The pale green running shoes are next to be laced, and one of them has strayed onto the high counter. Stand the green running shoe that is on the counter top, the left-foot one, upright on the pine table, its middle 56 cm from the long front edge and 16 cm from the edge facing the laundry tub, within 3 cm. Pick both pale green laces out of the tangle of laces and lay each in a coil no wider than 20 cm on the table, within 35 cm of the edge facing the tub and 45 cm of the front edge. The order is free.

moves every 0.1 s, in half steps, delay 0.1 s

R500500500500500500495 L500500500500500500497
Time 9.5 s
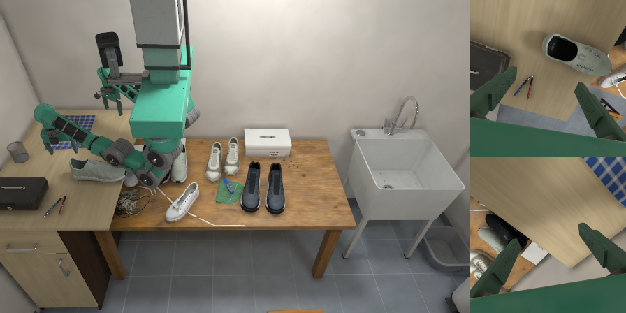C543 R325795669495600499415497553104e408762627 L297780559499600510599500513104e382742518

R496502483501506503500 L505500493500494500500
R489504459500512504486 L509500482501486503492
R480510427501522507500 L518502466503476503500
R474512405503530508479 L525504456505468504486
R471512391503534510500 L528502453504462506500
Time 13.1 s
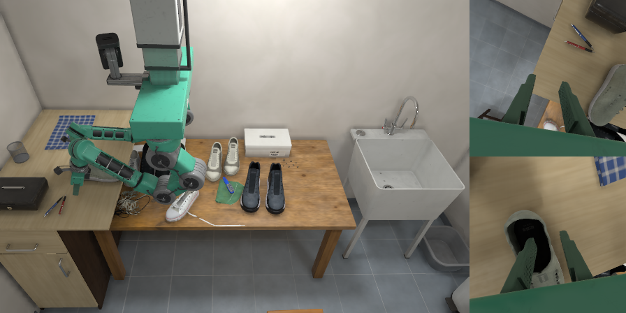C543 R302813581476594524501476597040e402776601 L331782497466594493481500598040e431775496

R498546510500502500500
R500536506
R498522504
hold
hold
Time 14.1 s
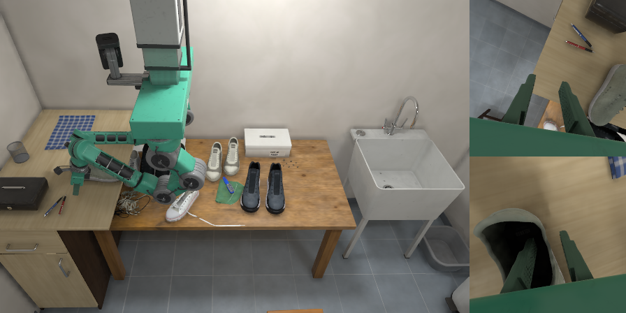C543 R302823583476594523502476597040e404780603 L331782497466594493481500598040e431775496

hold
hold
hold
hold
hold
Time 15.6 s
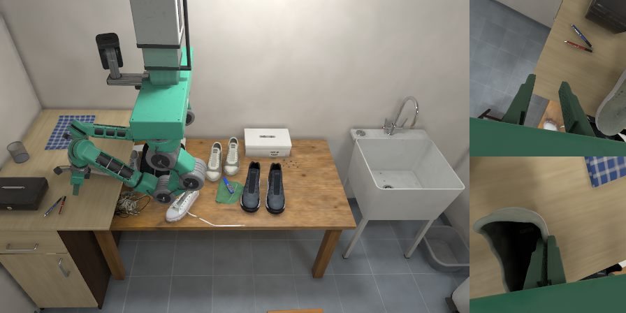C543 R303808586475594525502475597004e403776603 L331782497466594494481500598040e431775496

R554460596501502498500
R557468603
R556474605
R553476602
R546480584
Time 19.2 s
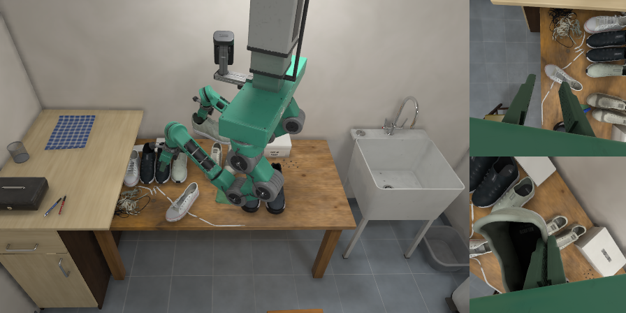C543 R464797653489594533542474587004e552778606 L422782537467594508523500597040e513775496

B491495493
B480490486
B466484478
B455479471
B448476466
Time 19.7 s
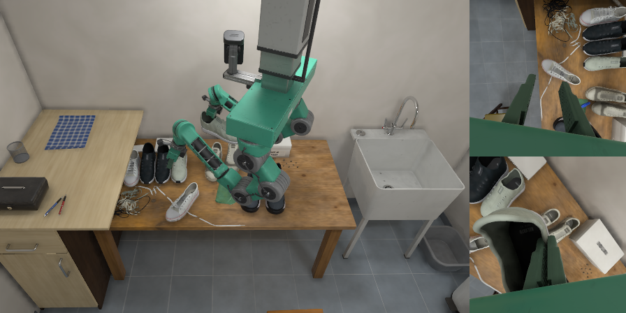C543 R478797657490594534546474585004e565778605 L431782543467594509527500596040e521775497

B445475464
B445475464
B448476466
B455479470
B466484477
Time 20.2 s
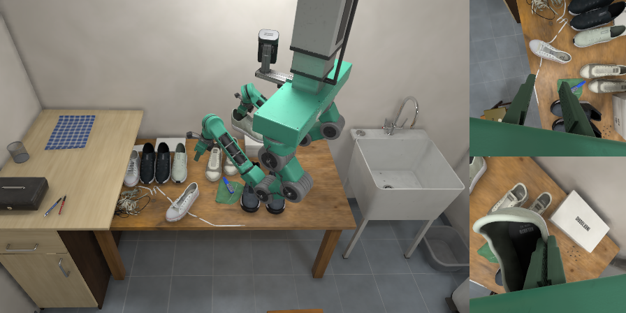C543 R526797664495594535556474578004e604778601 L464782557469594513539500592040e546775500

B477490485
B490496494
hold
hold
hold
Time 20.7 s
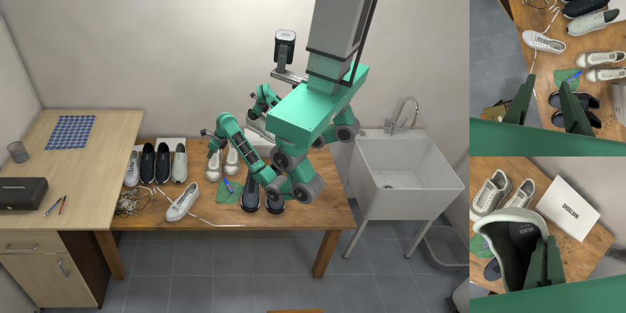C543 R543797664496594535560474576004e619778598 L476782560469594515544500590040e555775500

hold
hold
hold
R525508510498506501500
R553520519498512501500
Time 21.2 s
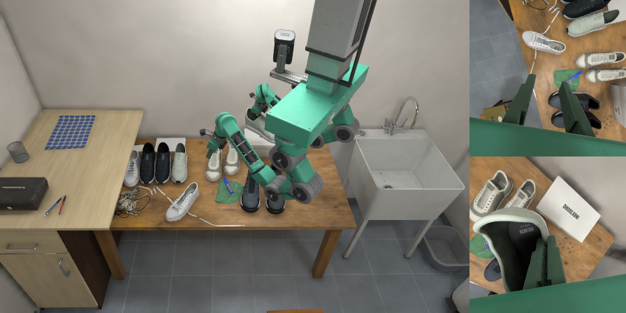C543 R542797664496594535560474575004e618778598 L476782560469594515544500590040e555775500

R584534530498516501500
R600538534498520501500
R609542538498522501500
R609542538498522501500
R609544538496524501500
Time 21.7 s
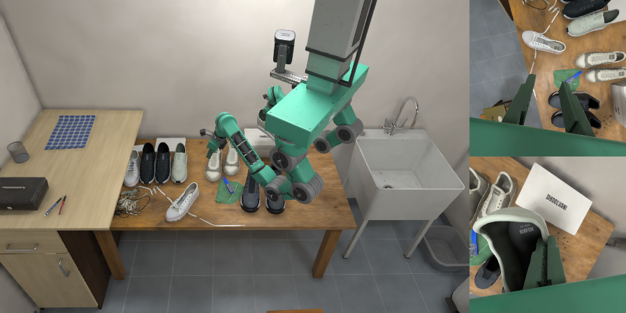C543 R565806672500594535572476565004e628781592 L476782560469594515544500590040e555775500

R609542538496524501500
R609542538498522501500
R607542538499522502500
R609542536499522502500
R607540538498524501500
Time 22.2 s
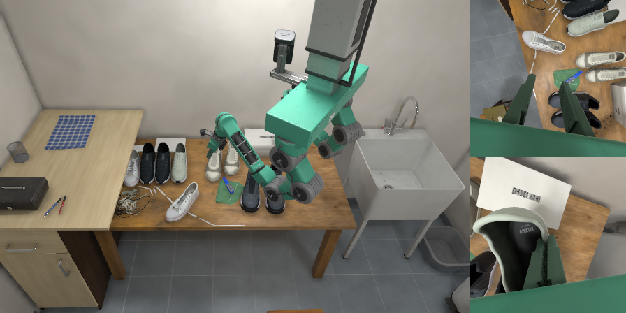C543 R592817682504594533584479550004e633784583 L476782560469594515544500590040e555775500

R609542538498524501500
R609542538496522501500
R609542538496522501500
R607542538498522501500
R607544538499524502500
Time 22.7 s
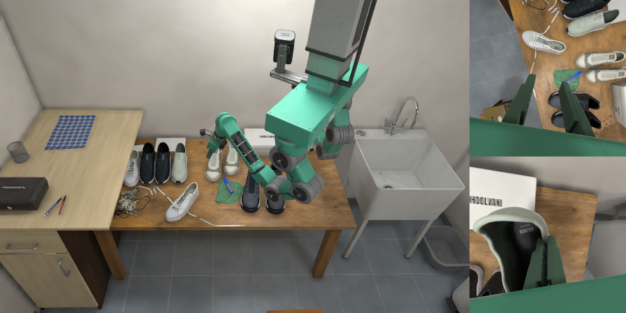C543 R618827691508595530592481533004e629786580 L476782560469594515544500590040e555775500

R607544536499524502500
R602552535497524503500
R595564533496522501500
R582582528498518501500
R564596523498512501500
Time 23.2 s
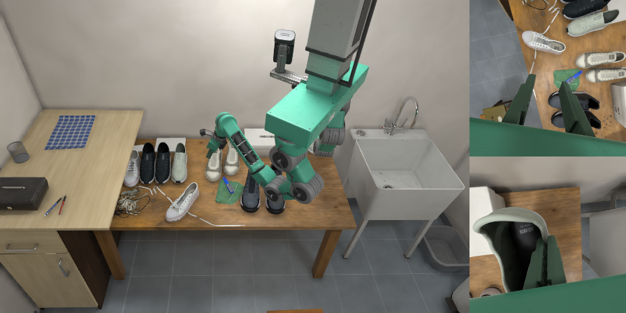C543 R644841700512596527598484515004e626789588 L476782560469594515544500590040e555775500

R541608514498506501500
R523614510
R509618504
R502614501
R498594501
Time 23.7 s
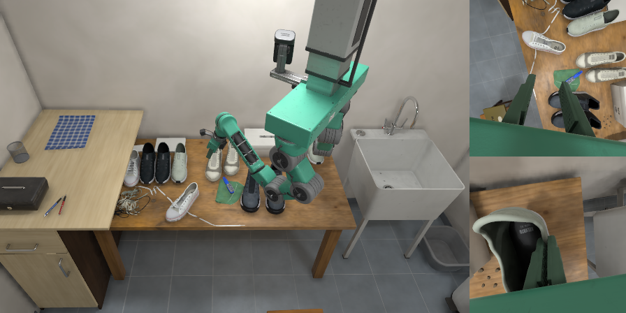C543 R652869703513596526598484511004e627792594 L476782560469594515544500590040e555775500

R496568501
R496536501
hold
R498500501
hold
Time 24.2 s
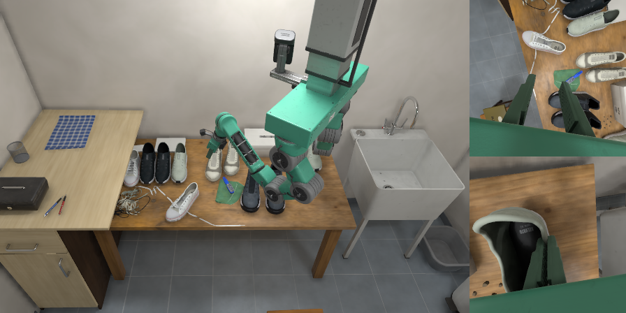C543 R652881702513596526598484511004e627794597 L476782560469594515544500590040e555775500

hold
hold
hold
hold
R499498502
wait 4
R499504498
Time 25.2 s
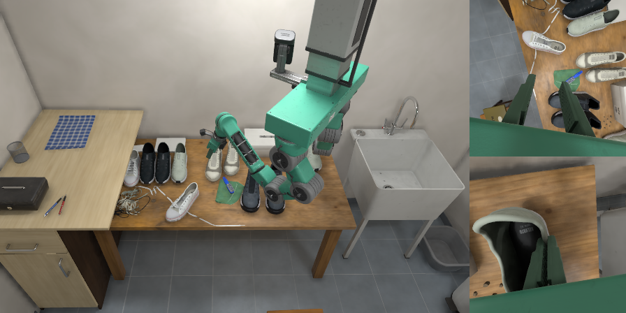C543 R651881703513596526598484511004e627794597 L476782560469594515544500590040e555775500

R499508498
R499510498
R500510500499502502500
R500510500
R500510500
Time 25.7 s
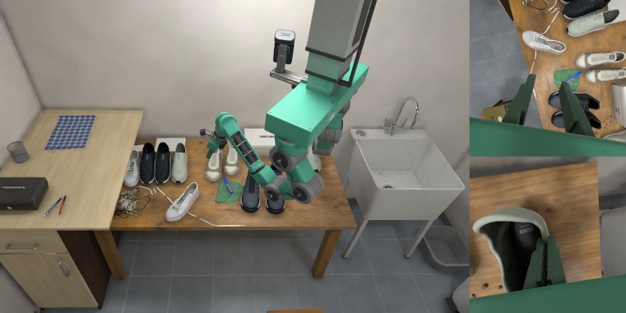C543 R651884703512596526598485510004e627794598 L476782560469594515544500590040e555775500

R500510500
R500498500
R498496499
hold
hold
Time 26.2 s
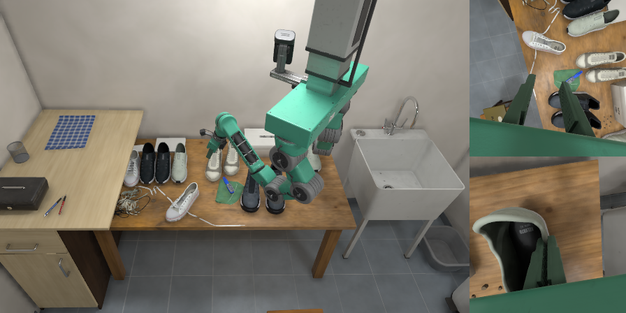C543 R651884702512596526598485510004e628794598 L476782560469594515544500590040e555775500

hold
hold
R500500500500500500528 L507522511500502500497
R500496500 L516546521500502500493
R499472498 L525574531498504501500
R499442496 L528588536498506501489
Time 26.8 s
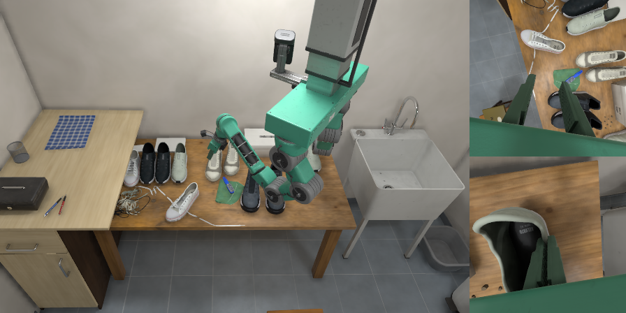C543 R651884702512596526598485510004e627794597 L477786562469594515544500590040e556777499

R497412495 L531598541498506501500
R491396490 L532598543500506500493
R477390483498496501500 L532598543501508502500
R461394477499494502509 L531598541501508502496
R440408468499490504500 L531598541500506500500
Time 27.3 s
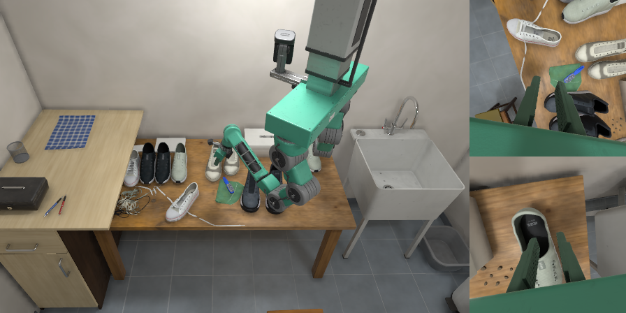C543 R649863701512596527598485511034e626792591 L484809572470594515549502587026e560784495

R423420460500486506500 L529598542500506500496
R414428456500484506500 L529598542500506500500
R412430455500484506500 L531594539500506500500
R410430455500484506500 L525576533500506500500
R410432455500484506503 L518554522
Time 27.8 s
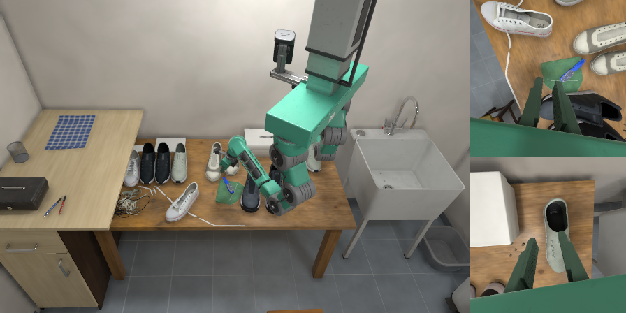C543 R631842692505596528597488522035e626788579 L492833582470594516553503585018e560789493

R407432454500484506500 L509528512
R410432455500484506500 L503510503500502500497
R409430453500484508500
R410430455500484508504 L500498500500500500497
R409430453500482506500e525494500 L500500500500500500497
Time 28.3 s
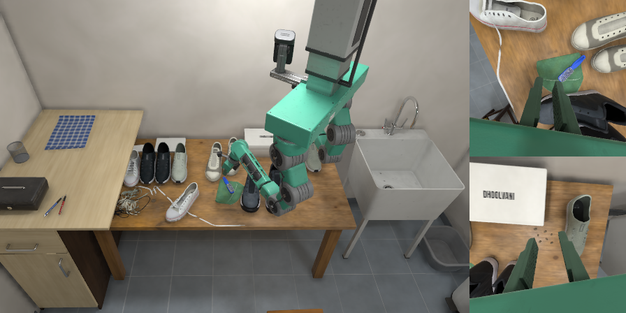C543 R609825681497595530594492534038e631784572 L494841585470594516555503583018e560790493

R410430455500482506500e523498510
R410430455500484506500e519498518
R410430455500484506500
R409430453500484506500
R414434456500484506500
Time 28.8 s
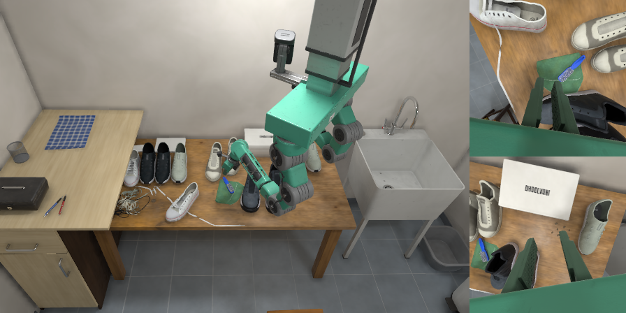C543 R587807670488595530588496547039e637783575 L494841585470594516555503583015e560790493

R429446465500488506500
R448460474499490504500
R471478485
R488492495501498502500
R498500499
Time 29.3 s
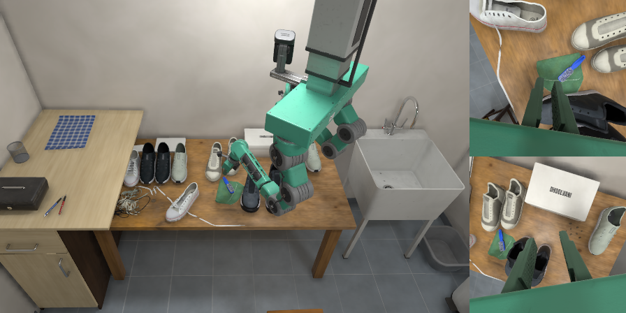C543 R572795662482594529583499555039e637782581 L494841585470594516555503583015e560790493

hold
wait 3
R502500499
hold
hold
hold
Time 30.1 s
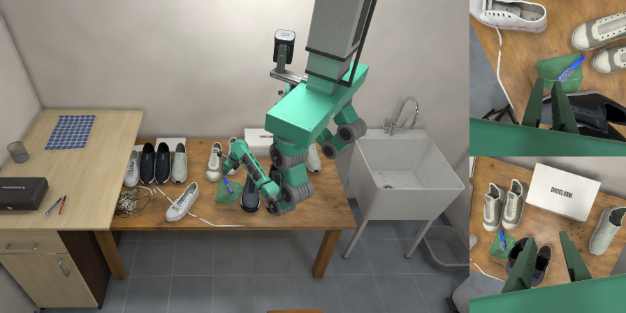C543 R572795662481594529583500555039e637782581 L494841585470594516555503583015e560790493

hold
B504502500
B512506500
B521511500
B529516500
B537519500
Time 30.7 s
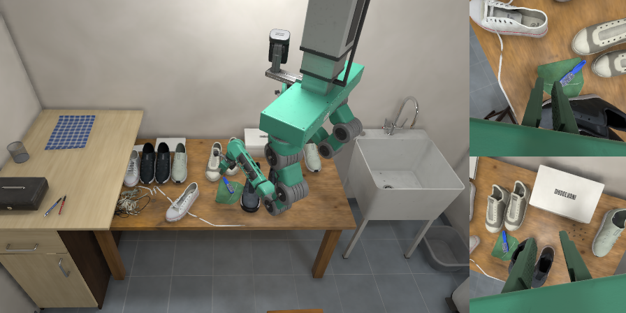C543 R565795663481594529583500555039e632782582 L488841586470594516555503583015e555790494

B544523500
B549526500
B554528500
B558530500
B560532500
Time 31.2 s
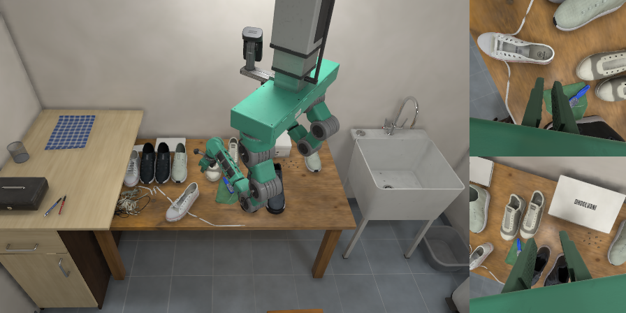C543 R537795667481594529583500555039e605782585 L459841590470594516555503583015e528790498

B561532500
B561532500
B560531499
B558530499
B554528500
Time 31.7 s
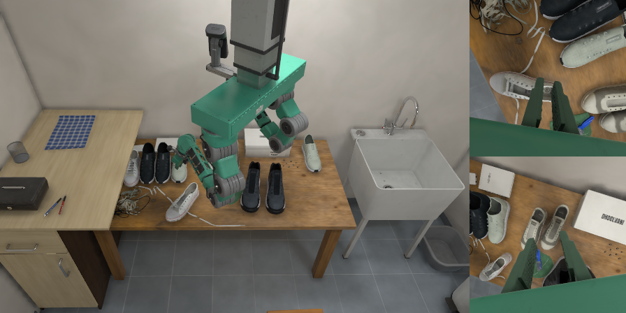C543 R500795672481594529584500555039e568782590 L422841596470594516556503583015e491790503

B549526500
B541525500
B533523500
B526519500
B518514500
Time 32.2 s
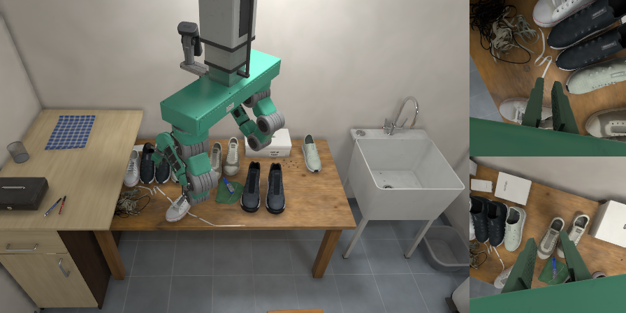C543 R473795675481594529584500555039e540782593 L395841598470594516556503583015e463790506

R502500501 B511509500
hold
hold
hold
hold
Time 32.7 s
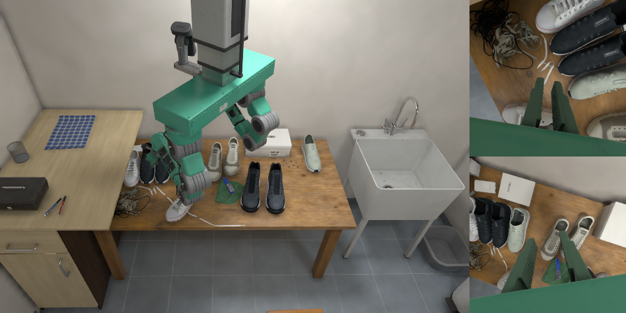C543 R469795675481594529584500555039e533782593 L391841598471594516556503583015e456790506

hold
L496516499500490500500
L491534498500480500500
L484552496500470500500
L482560494502464501500
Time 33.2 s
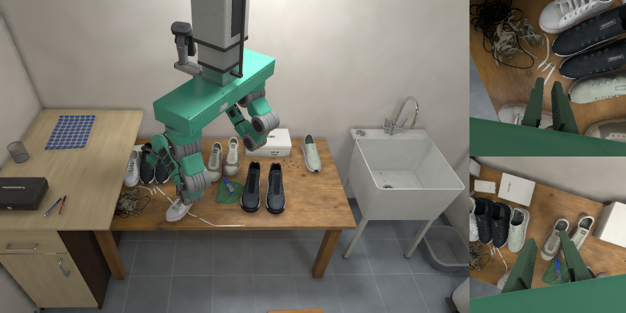C543 R469795675481594529584500555039e533782593 L390845598469594514548503588015e456790507

L482566494502460501500
L484568494501458502500
L482566496501458502500
L481564497502460501500
L480564495502460501500
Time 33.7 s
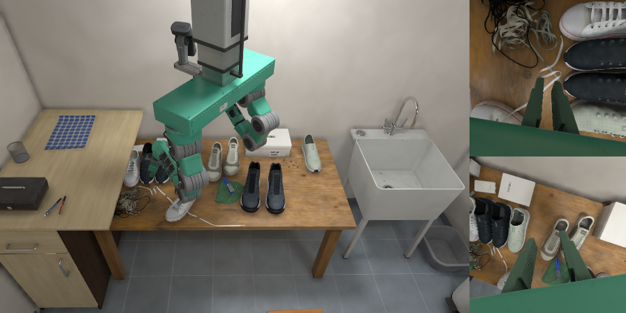C543 R468795675481594529584500555039e533782593 L385861597465594503515502599015e453793512

L480562493502458501500
L478558495501458502500
L478554495501460502500
L476552496502460501500
L476552494502460501500
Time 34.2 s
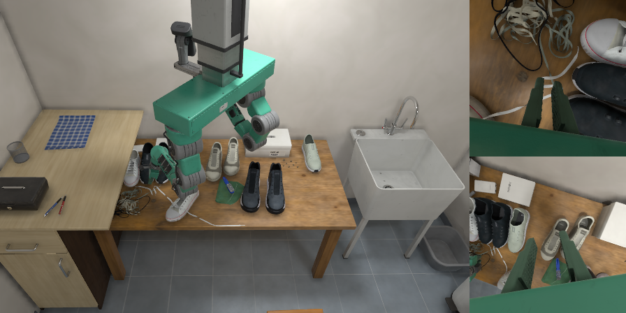C543 R468795675481594529584500555039e533782593 L380876595465593492480501598015e448794520

L474556494502460499500
L475562498500464500500
L478562502501478502500
L482554503
L490534501502500499500
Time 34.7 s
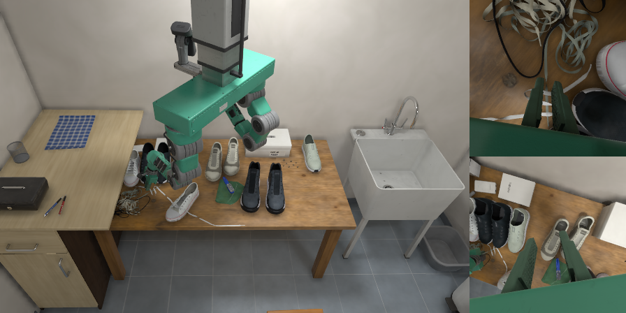C543 R468795675481594529584500555039e533782593 L373891595468593483454500589015e440792532

hold
hold
hold
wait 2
L499502498
L499508498500498500500
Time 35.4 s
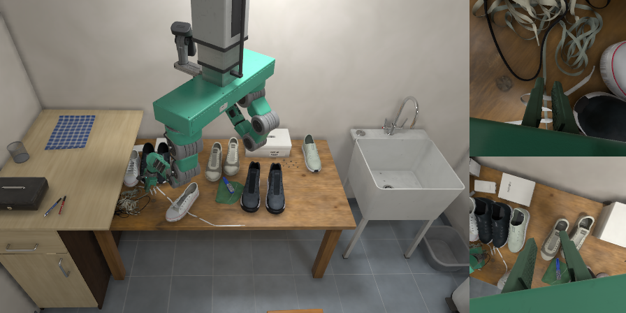C543 R468795675481594529584500555039e533782593 L373894595468593484454500589015e438792534

L497512497498496501500
L498512499500496500500
L496510499500496500500
L499512496
L499512498500498500500
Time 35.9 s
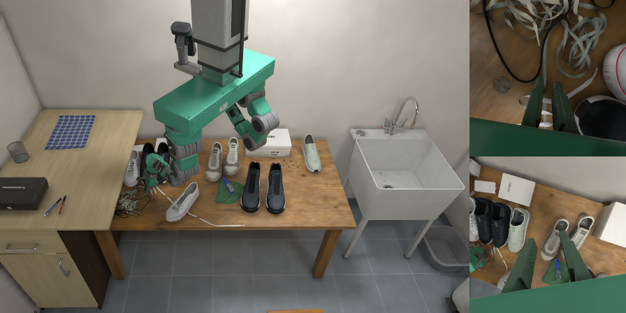C543 R468795675481594529584500555039e533782593 L372896594469593483452500588015e437791536

L500512500
L499512498
L500512500
L500512500
L499512502
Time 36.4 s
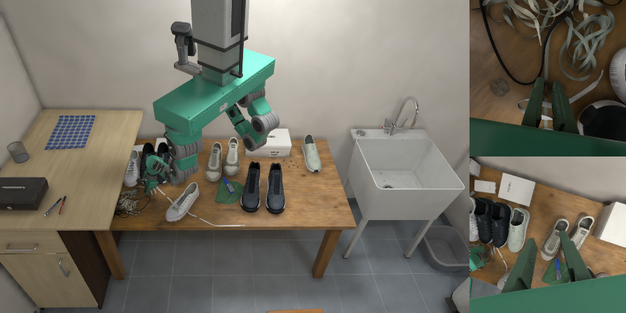C543 R468795675481594529584500555039e533782593 L372899594469593482451500587015e436791537

L500512500
L500500500
hold
hold
hold
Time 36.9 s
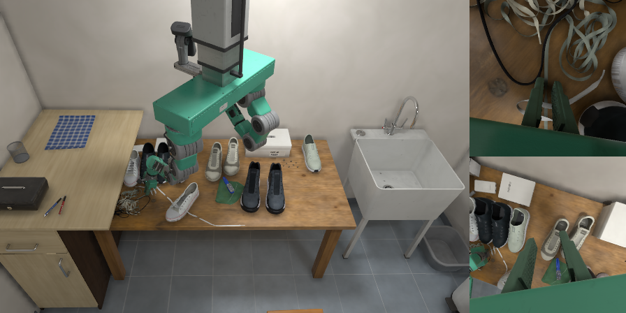C543 R468795675481594529584500555039e533782593 L372900594469593482451500587015e436791538

hold
hold
L500504500
L500506500500500500485
hold
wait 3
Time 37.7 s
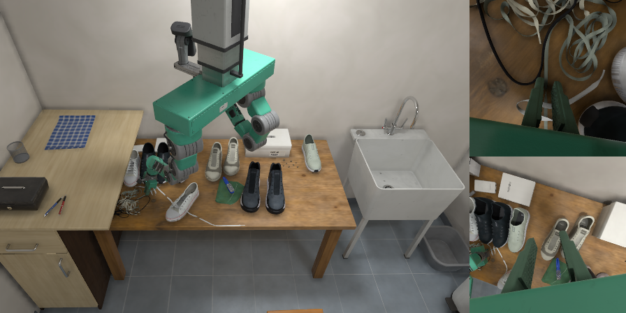C543 R468795675481594529584500555039e533782593 L372900594469593482451500587014e435790538

hold
hold
hold
hold
hold
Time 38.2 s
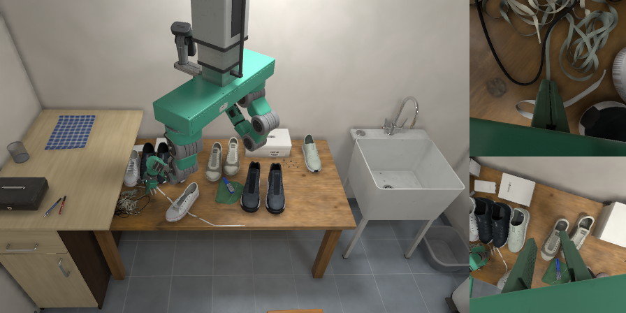C543 R468795675481594529584500555039e533782593 L372900594469593483451500587000e435790538

hold
L502494499
L502482499
L508464500
L515448502
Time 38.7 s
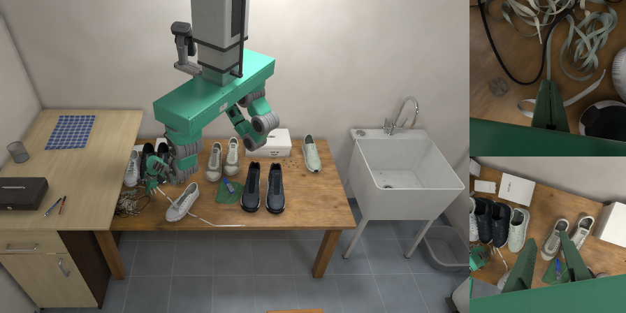C543 R468795675481594529584500555039e533782593 L372899594469593482451500587000e436791537

L525434502
L531422500
L535410501
L539406500
L533420502
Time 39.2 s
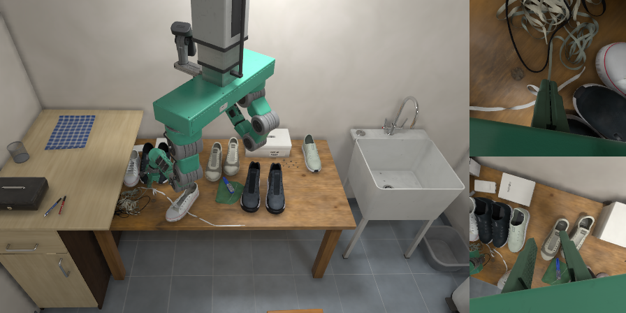C543 R468795675481594529584500555039e533782593 L378882594469593483451500587000e444793527

L525442502498498501500
L513468501
hold
hold
L500500500
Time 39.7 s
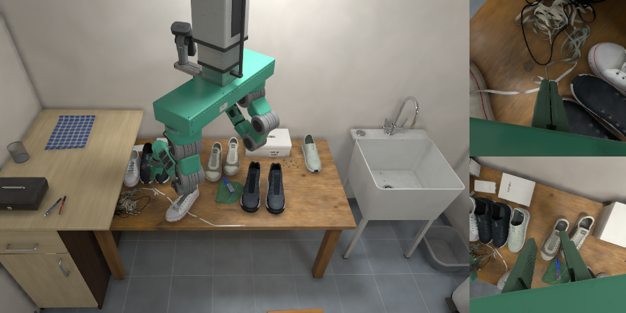C543 R468795675481594529584500555039e533782593 L384869594468593482451500587000e447793523

hold
hold
hold
hold
hold
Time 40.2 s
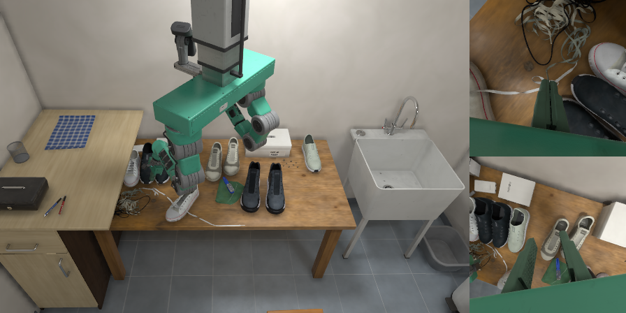C543 R468795675481594529584500555039e533782593 L384869594468593482451500587000e447793523

hold
hold
hold
hold
hold
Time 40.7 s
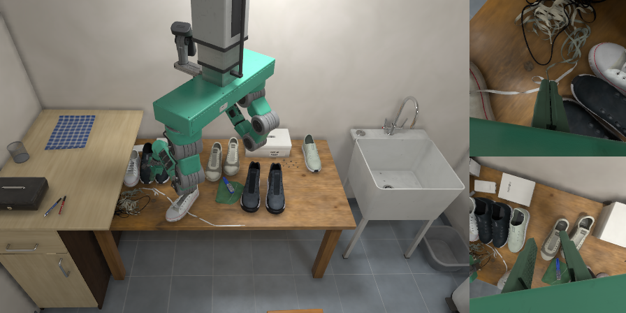C543 R468795675481594529584500555039e533782593 L384869594468593482451500587000e447793523

hold
hold
hold
hold
hold
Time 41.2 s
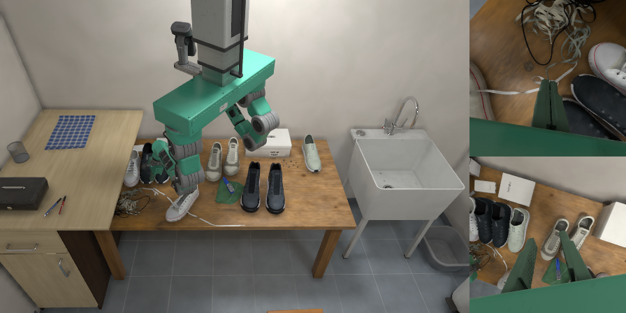C543 R468795675481594529584500555039e533782593 L384869594468593482451500587000e447793523

hold
hold
hold
hold
hold
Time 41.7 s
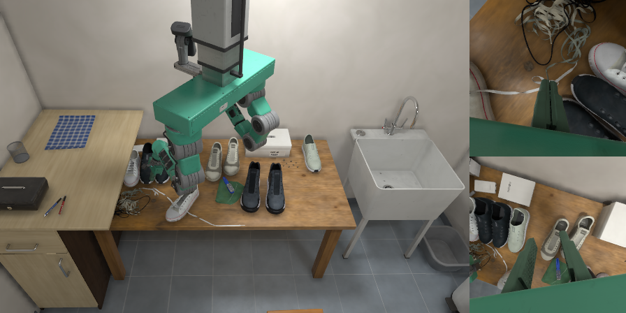C543 R468795675481594529584500555039e533782593 L384869594468593482451500587000e447793523

hold
hold
hold
hold
hold
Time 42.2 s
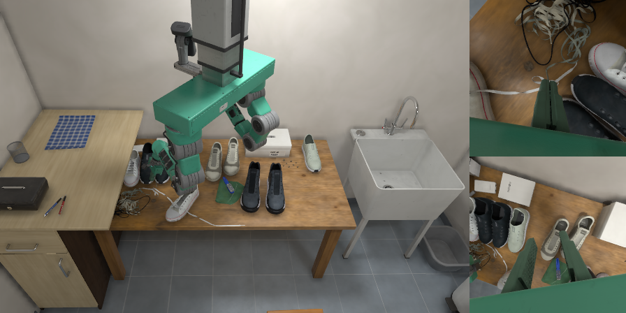C543 R468795675481594529584500555039e533782593 L384869594468593482451500587000e447793523

hold
hold
hold
hold
hold
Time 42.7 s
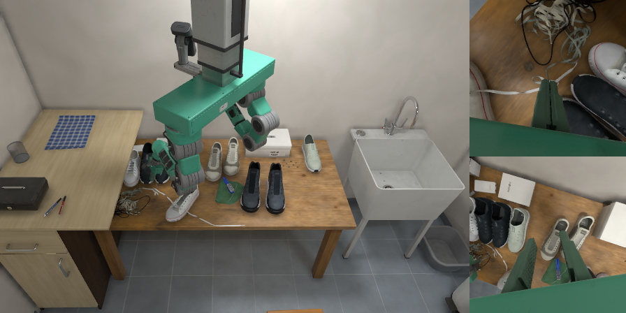C543 R468795675481594529584500555039e533782593 L384869594468593482451500587000e447793523

hold
hold
hold
hold
hold
